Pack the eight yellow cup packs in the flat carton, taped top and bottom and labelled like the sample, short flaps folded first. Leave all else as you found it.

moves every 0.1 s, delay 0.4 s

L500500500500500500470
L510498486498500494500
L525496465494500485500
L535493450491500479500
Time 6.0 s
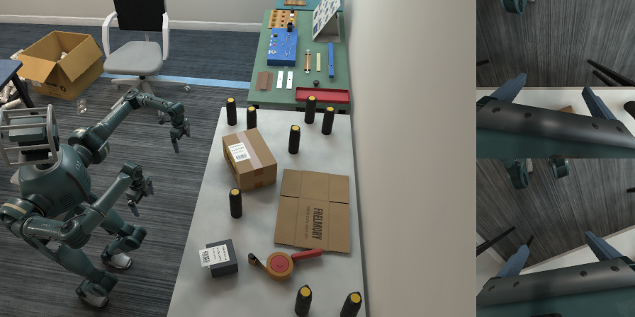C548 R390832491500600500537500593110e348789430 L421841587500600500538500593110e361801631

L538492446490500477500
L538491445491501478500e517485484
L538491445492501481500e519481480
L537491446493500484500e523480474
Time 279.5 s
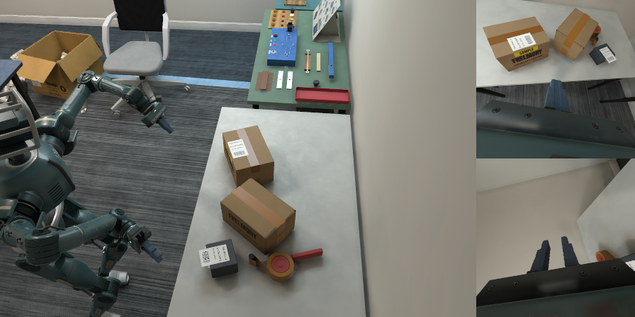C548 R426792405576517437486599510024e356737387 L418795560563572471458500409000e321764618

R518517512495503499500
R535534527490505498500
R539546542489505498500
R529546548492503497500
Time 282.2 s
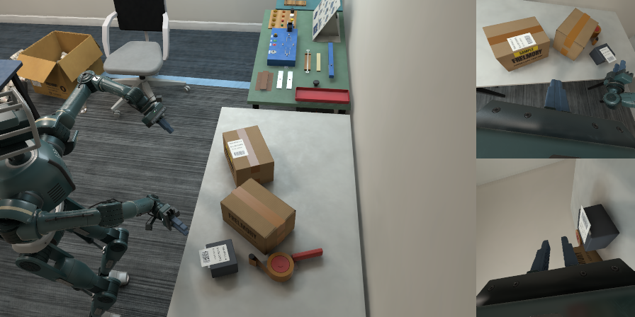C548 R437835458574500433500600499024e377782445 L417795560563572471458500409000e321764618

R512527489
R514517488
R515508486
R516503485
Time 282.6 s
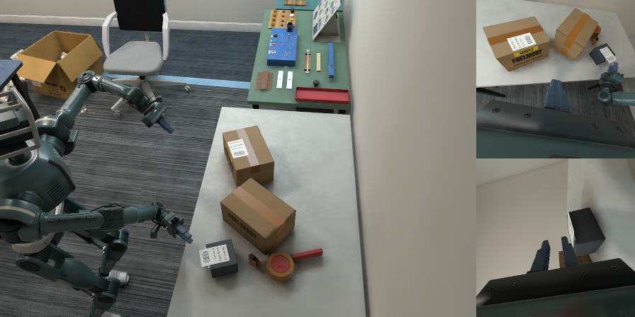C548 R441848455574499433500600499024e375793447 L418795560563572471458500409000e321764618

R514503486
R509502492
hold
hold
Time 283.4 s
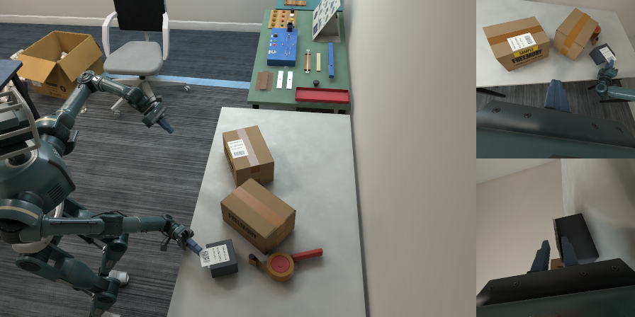C548 R450856446574500433500600499024e372802446 L418795560563572471458500409000e321764618

hold
R500499500
hold
hold
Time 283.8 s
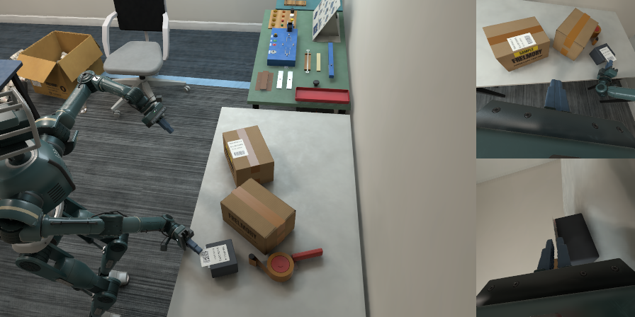C548 R450856446574500433500600499004e372802446 L418795560563572471458500409000e321764618

hold
R491499498
R482498496e507490486
R476497496
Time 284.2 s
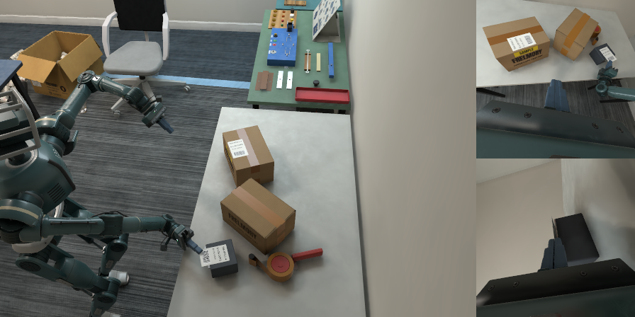C548 R450856446574500433500600499000e372802446 L417795560563572471458500409000e321764618

R478491496
R484475497
R492459497
R500450499
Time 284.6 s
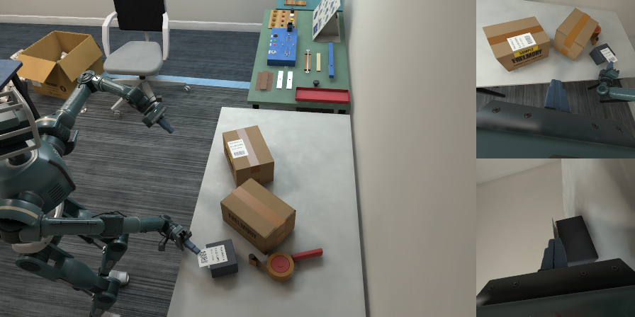C548 R447856446575500433500600499000e374800443 L418795560563572471458500409000e321764618

R506449501
R511449502
R513450503e501465492
R514451503e499467492
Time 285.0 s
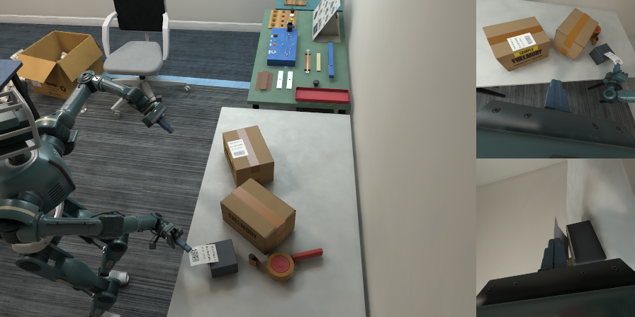C548 R440846444575500434500600499000e378789437 L418795560563572471458500409000e321764618

R514451503e498469493
R514450503500500499500
R513454502
R509471502
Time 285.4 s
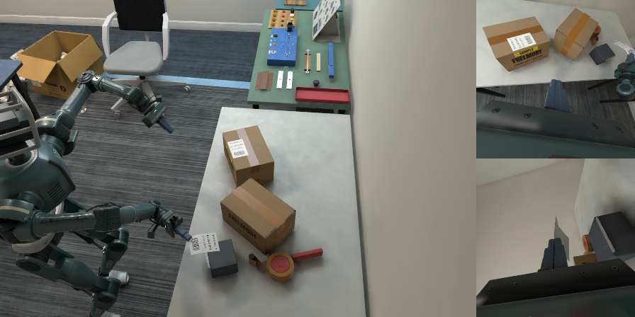C548 R444825445574500433500600499000e379772434 L417795560563572471458500409000e321764618

R504489501
hold
hold
hold
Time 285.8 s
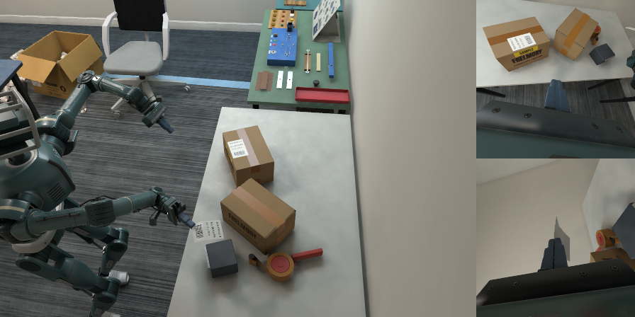C548 R449805446574499433500600499000e378759431 L417795560563572471458500409000e321764618

hold
R499501500
hold
hold
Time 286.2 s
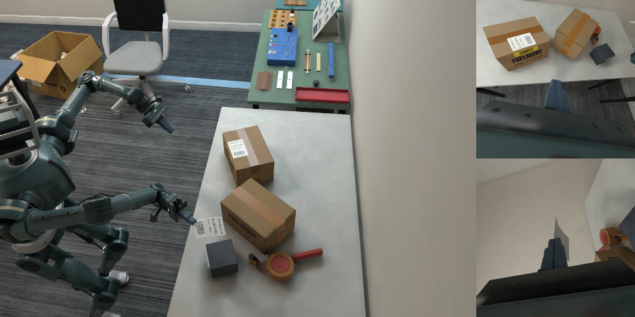C548 R450802446574499433500600499000e378758431 L418795560563572471458500409000e321764618

hold
B503499500
B511498500
B523495500
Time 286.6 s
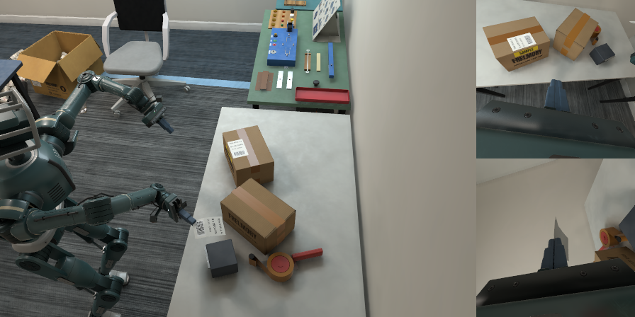C548 R450803446574499433500600499000e378758431 L417795560563572471458500409000e321764618

B535492500
B546489500
B554487500
B560485500
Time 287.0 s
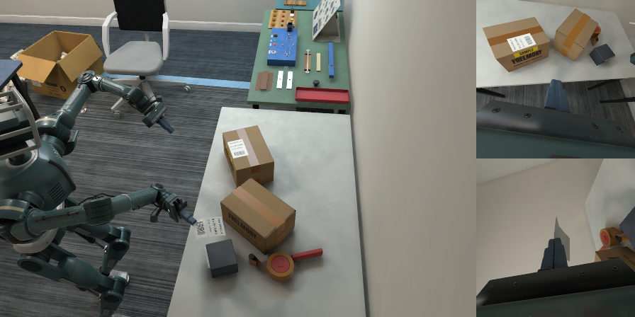C548 R450802446574499433500600499000e379758431 L418795560563572471458500409000e322764617

B564484500
B566484500
B565485500
B562485500
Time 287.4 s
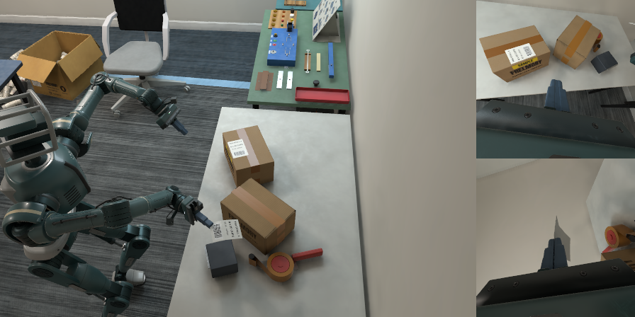C548 R469802442574499433500600499000e397758427 L436795556563572471458500409000e340764614

B556487500
B548488500
B539491500
B528493500
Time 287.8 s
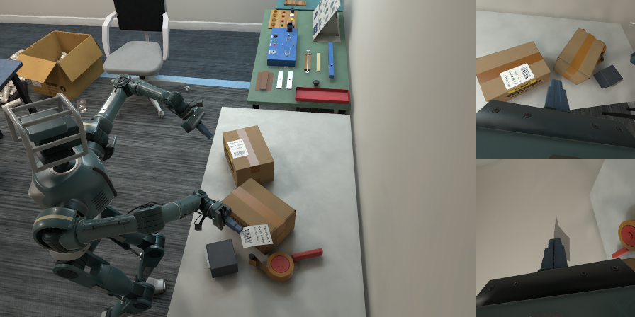C548 R496803436574499433500600499000e424758421 L464795549563572471458500409000e367764607

B515496500
hold
hold
hold
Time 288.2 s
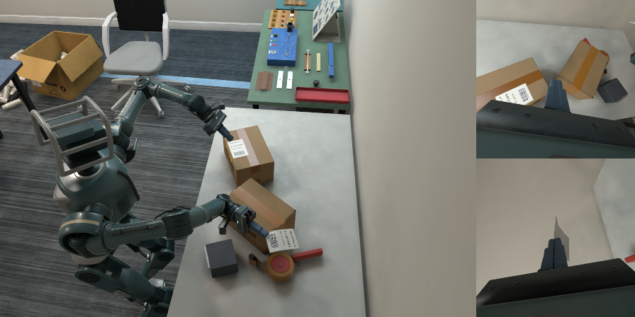C548 R517803431574499433500600499000e445758416 L485795544563572471458500409000e388764602

hold
hold
hold
hold
